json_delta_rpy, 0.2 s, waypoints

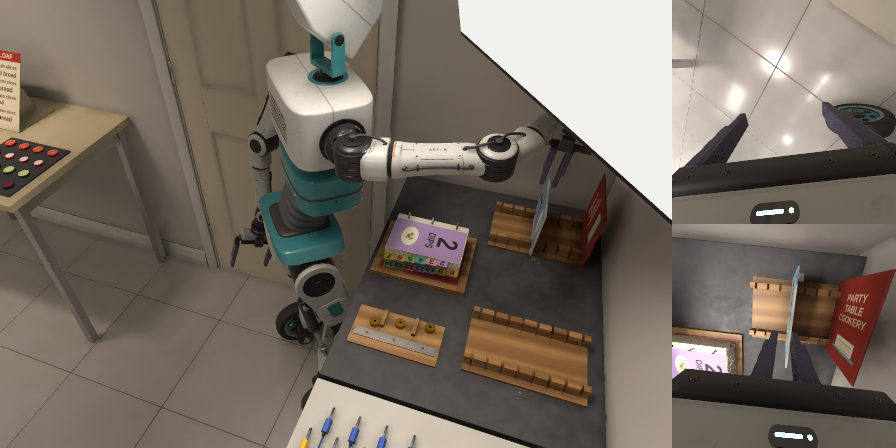R 600 -281 1033, -3 6 -100, 74 -67 -6, 22. L -181 326 393, -34 0 -94, 94 3 -34, 128. Base. Camera -290 -1130 1860, 23 71 -67, 94 -33 -2

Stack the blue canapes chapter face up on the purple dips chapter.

{"right": {"position": {"x": 14.1, "y": 5.9, "z": -35.0}, "rotation": {"roll": -2.1, "pitch": -0.6, "yaw": 2.5}}, "left": {"position": {"x": 0.0, "y": -0.1, "z": 0.0}}}
